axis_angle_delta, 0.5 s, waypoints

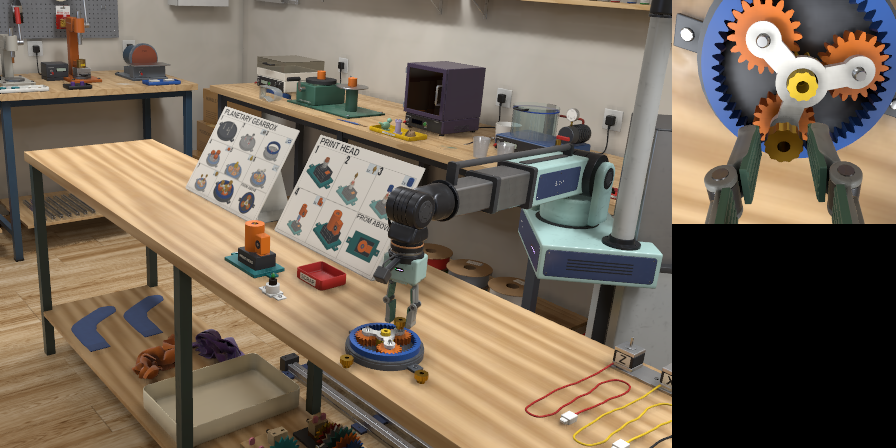R 474 564 66, 0 0 -100, 91 -42 0, 32. Base. Camera 504 1917 707, 8 -94 -32, -99 -10 5

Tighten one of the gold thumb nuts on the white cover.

position: 0.0 0.0 0.0; rotation: 0.00 0.00 1.00 18.4; gripper: 3.1
